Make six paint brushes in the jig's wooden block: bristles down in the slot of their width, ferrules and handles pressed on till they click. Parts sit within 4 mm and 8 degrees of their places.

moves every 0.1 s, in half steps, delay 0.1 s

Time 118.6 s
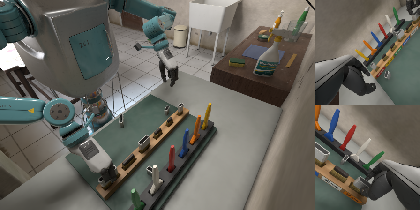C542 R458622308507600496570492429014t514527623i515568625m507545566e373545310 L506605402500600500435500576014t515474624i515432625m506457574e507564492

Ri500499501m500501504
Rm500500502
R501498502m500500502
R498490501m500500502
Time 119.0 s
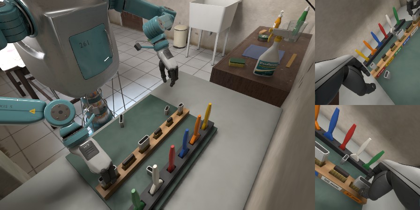C542 R458622308507600496570492429015t515526624i515568626m506544571e373545310 L506605402500600500435500576014t515474624i515432625m506457574e507564492

R497478502t500499500i500501500m500500502
R498468501m500500502
R503462500498496501500m500500502
R510468500498486501500
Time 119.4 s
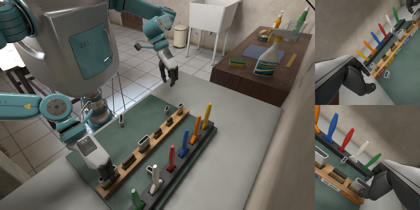C542 R458616309507600495571492430016t515525624i515569626m506544573e371543310 L506605402500600500435500576014t515474624i515432625m506457574e507564492

R515478504497474500500
R521490505496466501500
R522498504496464501500
R523500506497462500500
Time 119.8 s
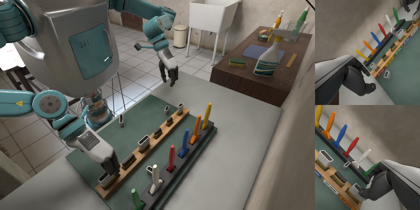C542 R462613310507600494585491447016t515525624i515569626m507544574e370542310 L506605402500600500435500576014t515474624i515432625m506457574e507564492

R523500506496462498500e506490498
R523500506494462499500
R523500506494462499500
R523502506496462501500
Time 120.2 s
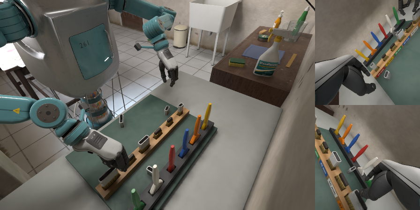C542 R467613311510599493596489474016t515525624i515569626m507544574e372540310 L506605402500600500435500576014t515474624i515432625m506457574e507564492

R522504504496462501500
R523508506497462500500
R523510506497462500500
R522512504496462501500
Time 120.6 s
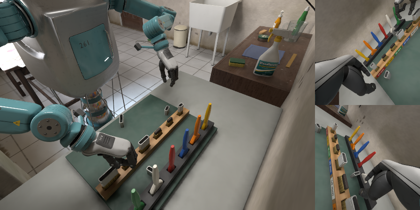C542 R472615312512599494599489502016t515525624i515569626m507544574e377539309 L506605402500600500435500576014t515474624i515432625m506457574e507564492

R522512504494462499500e529500499
R523512506494462499500
R522514507496462501500
R523514506496462501500
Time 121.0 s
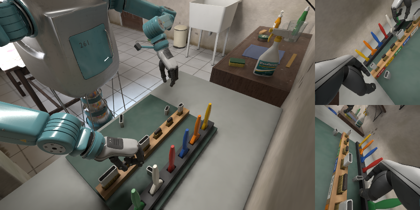C542 R477617313513599493595489529016t515525624i515569626m507544574e384540309 L506605402500600500435500576014t515474624i515432625m506457574e507564492

R523514506494460499500
R522514507496460498500
R522512507496460498500
R523512506494462499500
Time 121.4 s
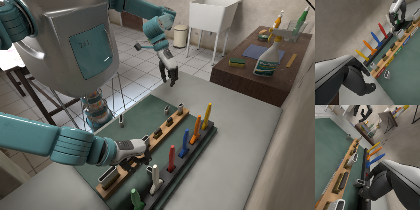C542 R482620314516599495583490555016t515525624i515569626m507544574e391547310 L506605402500600500435500576014t515474624i515432625m506457574e507564492

R523514506494462499500
R523514506496462501500
R522514504496464501500
R519510503496470501500
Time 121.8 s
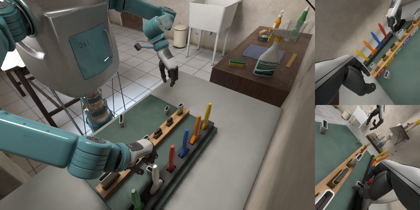C542 R487623316517598496564492576016t515525624i515569626m507544574e401553313 L506605402500600500435500576014t515474624i515432625m506457574e507564492

R514508502497478500500
R507504503497488500500
hold
hold
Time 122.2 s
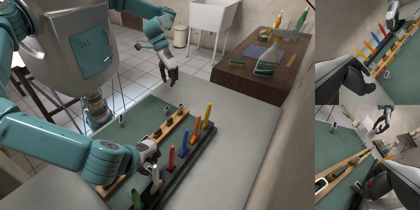C542 R489624316518598496556493583016t515525624i515569626m507544574e406554315 L506605402500600500435500576014t515474624i515432625m506457574e507564492

hold
R502518499e507502503
R503534498
R504538499499502498500
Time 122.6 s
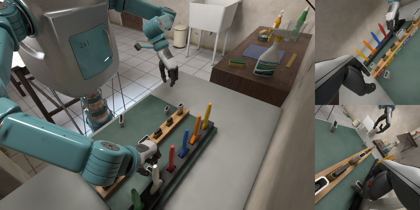C542 R489628316518598496556493582016t515525624i515569626m507544574e407555316 L506605402500600500435500576014t515474624i515432625m506457574e507564492

R503532500t500503500i500496500
R500520500t500505500i500493500
R500510500t500505500
Rt500505500i501493500
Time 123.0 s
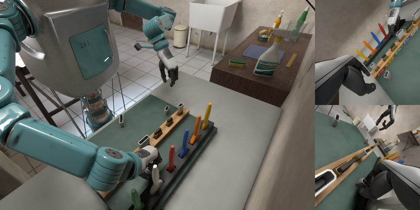C542 R489632316519598496557493582010t515529624i515564626m507544574e408558317 L506605402500600500435500576014t515474624i515432625m506457574e507564492

Rt500504500i501493500
Rt500504500i501493500
Rt500502500
Rt501506498i501493497
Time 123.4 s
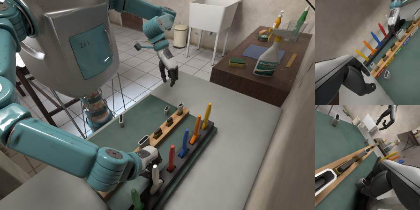C542 R489632316519598496557493582005t515531625i516558627m507544574e408558317 L506605402500600500435500576014t515474624i515432625m506457574e507564492

R500502500t501512496i502488495m500500497
R500500500t502517494i503484493
R497490502i503485494m500500497
R495478503m500500497
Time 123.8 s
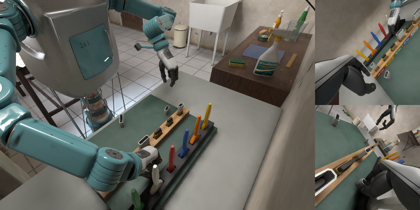C542 R489632316518598496557493582003t515533624i517557625m507544571e408558317 L506605402500600500435500576014t515474624i515432625m506457574e507564492

R497466502m500500497
R500460503500502500500i501484494m500500497
R501460509500512500500
R504464517500524500500m500500497
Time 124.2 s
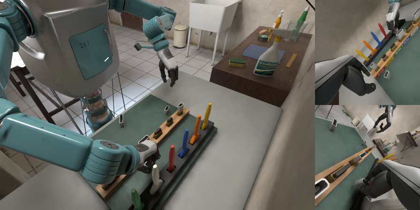C542 R489624317518598495560493580003t515533624i516558626m507544568e404553314 L506605402500600500435500576014t515474624i515432625m506457574e507564492

R504476524500532500500e478464486
R505486528501536502500
R505490528500538500500m500500497
R505492528502538499500
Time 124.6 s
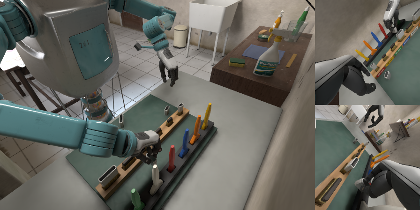C542 R490620322516598490578494562003t515533624i516557626m507544565e400546312 L506605402500600500435500576014t515474624i515432625m506457574e507564492

R504492527502536499500
R506492525503532500500
R504492524501530502500e518456505
R503492525501528502500e506486501
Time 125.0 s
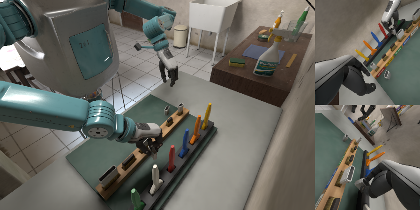C542 R490619328513598487591493542003t515533624i516557626m507544563e402536312 L506605402500600500435500576014t515474624i515432625m506457574e507564492

R503492525502528499500e491516497
R503494522500532500500
R506490523500538500500
R508490526500540500500
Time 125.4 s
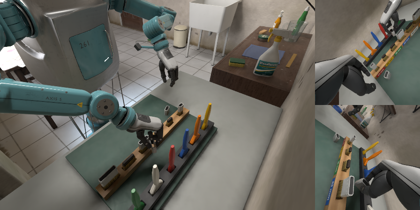C542 R491617333510598485598493520003t515533624i516557626m507544563e401541312 L506604402500600500435500576014t515474624i515432625m506457574e507564492

R509490528502540499500
R508490529502540499500
R505492528500540500500
R506494530500538500500
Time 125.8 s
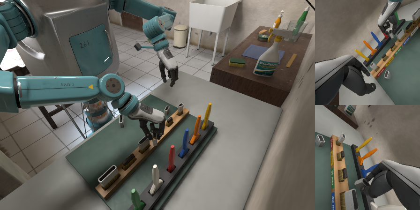C542 R492615339505598483599493491003t515533624i516557626m507544563e406545313 L506605402500600500435500576014t515474624i515432625m506457574e507564492

R506496530500538500500
R505496528500538500500
R505496528500538500500e549506525
R505498528500538500500
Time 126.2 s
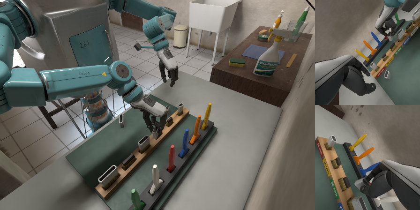C542 R493614345501598483593493463003t515533624i516557626m507544563e415548318 L506604402500600500435500576014t515474624i515432625m506457574e507564492

R507498527500538500500
R506500525500536500500
R506500523500532500500
R503510518498524501500
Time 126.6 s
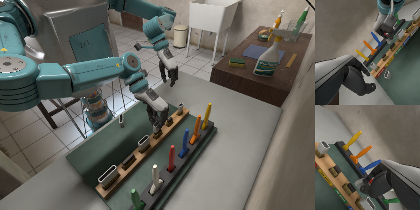C542 R494614351496599483580493440003t515533624i516557626m507544563e424550324 L506605402500600500435500576014t515474624i515432625m506457574e507564492

R502522510498514501500
R502520506500506500500
hold
hold
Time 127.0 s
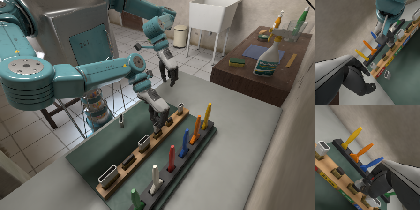C542 R494617352495598483576493435003t515533624i516557626m507544563e427553327 L506605402500600500435500576014t515474624i515432625m506457574e507564492

R499502498498502501500
R498506497498502504500
R499508498
R500508500
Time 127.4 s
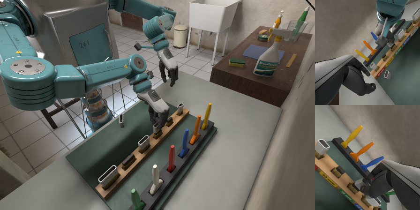C542 R494618352493598483575494434003t515533624i516557626m507544563e427554327 L506605402500600500435500576014t515474624i515432625m506457574e507564492

R500510500
R500510500
Re504496502
hold
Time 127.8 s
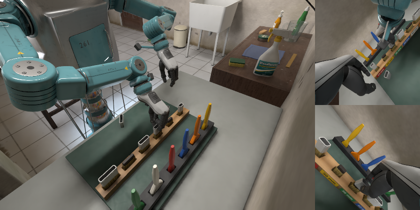C542 R494620352493598482575494434003t515533624i516557626m507544563e428554327 L506605402500600500435500576014t515474624i515432625m506457574e507564492

R500500500
hold
R500502500t502520493i504480492m500501500
R500510500t504533485i507467482m500500501
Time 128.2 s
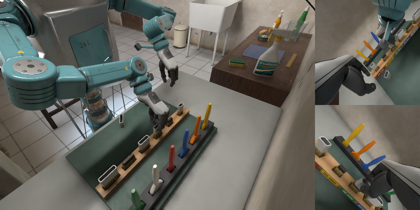C542 R494620352493598482575494434003t515533624i517557626m507544563e428554327 L506605402500600500435500576014t515474624i515432625m506457574e507564492

R500518500t506543475i508458471
R500530500t506543475
R499538498t508543475i509458471m500501499
R496540498t508542475i509457470
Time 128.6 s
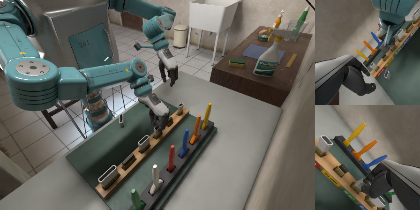C542 R495622352494598482575492434001t513535623i516557625m507544564e428555328 L506604402500600500435500576014t515474624i515432625m506457574e507564492

R496534498
R498500497
R496478498t507533484i507465480
R499462498500500500500t502512496i502487495
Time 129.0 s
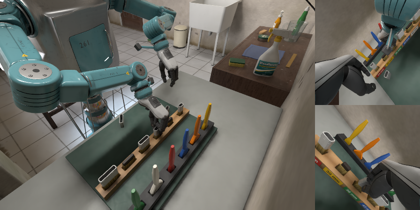C542 R494623352493598482575493434001t512535623i516557626m507545563e428556328 L506605402500600500435500576014t515474624i515432625m506457574e507564492

R499460498t499500500i500501500e500474493
R500476500t500499500
R500492500t500499500i499502500
hold
